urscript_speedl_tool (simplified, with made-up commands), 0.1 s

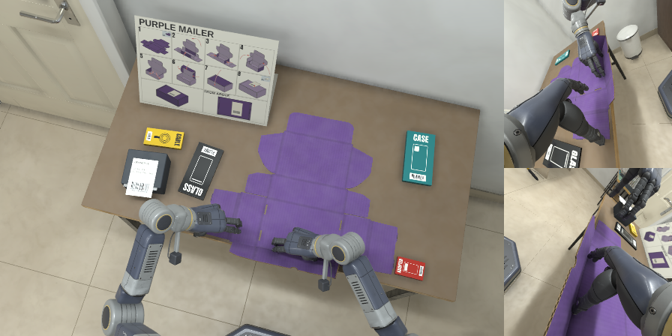R 113 1479 232, -2 100 0, -95 -2 30, 96, tips 14 -13 123, 24 106 124, 6 107 125, -10 40 66, -22 39 60. L -108 1390 279, 8 100 2, -99 8 -13, 96, tips 15 12 123, 24 -106 124, 6 -106 125, -10 -40 66, -21 -39 60. Base. Camera 2279, -1 95 32, 100 1 0

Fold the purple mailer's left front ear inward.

right: speedl(in_tool([0.137, -0.004, 0.008, 0.00, 0.00, 0.00]), a=5)
right: rq_move(0)
right: set_thumb([0.000, 0.000, 0.000])
right: set_index([0.000, 0.000, 0.000])
right: set_middle([0.000, 0.000, 0.000])
right: set_ring([0.000, 0.000, 0.000])
right: set_little([0.000, 0.000, 0.000])
left: speedl(in_tool([0.215, 0.074, 0.021, 0.02, 0.01, 0.09]), a=5)
left: rq_move(0)
left: set_thumb([0.000, 0.000, 0.000])
left: set_index([0.000, 0.000, 0.000])
left: set_middle([0.000, 0.000, 0.000])
left: set_ring([0.000, 0.000, 0.000])
left: set_little([0.000, 0.000, 0.000])
set_base([0.000, 0.000, 0.00])
